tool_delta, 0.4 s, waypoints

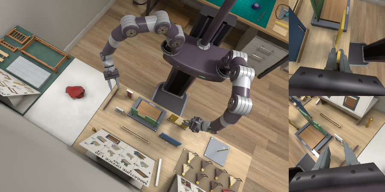R -99 1112 501, 24 71 -66, -94 -1 -35, 40. L 397 1211 294, -55 78 31, 49 0 87, 10. Base. Camera 1329, 8 92 37, 100 -9 0

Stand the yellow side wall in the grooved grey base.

R500500500 L543493461502492490490
